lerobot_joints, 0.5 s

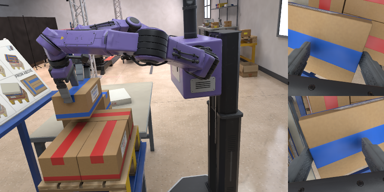R joints 123 6 62 65 -14 -82 74, 567 58 331, 3 35 -94, 8 93 35, 94. L joints 121 43 65 72 -16 -105 53, 581 234 331, -3 -35 -93, 8 93 -36, 94. Torso joints 711. Base. Camera 325 1078 565, -2 -95 -32, -99 6 -9
{"right_j1.pos": 123.4, "right_j2.pos": 6.2, "right_j3.pos": 61.7, "right_j4.pos": 64.9, "right_j5.pos": -13.7, "right_j6.pos": -81.8, "right_j7.pos": 74.0, "right_grip.pos": 100, "left_j1.pos": 120.8, "left_j2.pos": 42.9, "left_j3.pos": 64.8, "left_j4.pos": 72.4, "left_j5.pos": -15.5, "left_j6.pos": -104.8, "left_j7.pos": 53.3, "left_grip.pos": 100, "t1.pos": 710.9, "forward.pos": 0.0, "left.pos": 0.0, "turn_left.pos": 0.0}

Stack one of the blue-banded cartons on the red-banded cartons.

{"right_j1.pos": 120.4, "right_j2.pos": 1.2, "right_j3.pos": 62.3, "right_j4.pos": 62.9, "right_j5.pos": -16.6, "right_j6.pos": -75.2, "right_j7.pos": 75.7, "right_grip.pos": 100, "left_j1.pos": 117.9, "left_j2.pos": 45.7, "left_j3.pos": 64.5, "left_j4.pos": 71.0, "left_j5.pos": -15.4, "left_j6.pos": -104.0, "left_j7.pos": 46.1, "left_grip.pos": 100, "t1.pos": 710.5, "forward.pos": 0.1, "left.pos": 0.0, "turn_left.pos": 0.0}
